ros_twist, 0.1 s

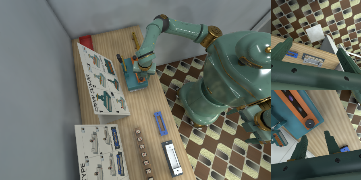R 618 -179 153, 0 -1 -100, -86 50 0, 42. L 381 239 277, 0 0 -100, 0 100 0, 110. Base. Camera 794 150 876, -13 -35 -93, -92 38 -2

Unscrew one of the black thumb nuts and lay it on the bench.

right_twist: {linear: {x: 0.002, y: -0.055, z: -0.100}, angular: {x: 0.00, y: 0.00, z: 0.00}}
right_gripper: {position: 0.042}
left_twist: {linear: {x: 0.000, y: 0.000, z: 0.000}, angular: {x: 0.00, y: 0.00, z: 0.00}}
left_gripper: {position: 0.110}
cmd_vel: {linear: {x: 0.000, y: 0.000}, angular: {z: 0.00}}
